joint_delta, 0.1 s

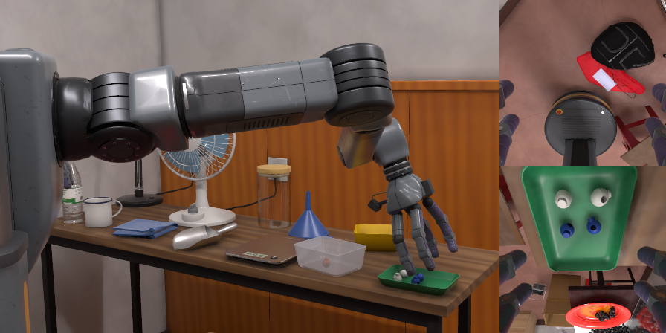R joints 52 104 -74 89 79 -82 35, 327 -853 69, -28 -29 -92, 72 -70 0, 126, tips 22 -73 176, 22 72 176, -22 72 176, -22 -73 176. L joints 80 23 -65 80 -103 109 -37, 616 -2 219, 0 0 -100, 0 -100 0, 151, tips 22 88 176, 22 -88 176, -22 -88 176, -22 88 176. Torso joints 549. Camera -893 -267 464, 98 -16 -15, -17 -99 -2

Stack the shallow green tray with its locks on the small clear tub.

R497498496498500507501501t500501500i500500500m500500500r500500500 L500500500499500500500500
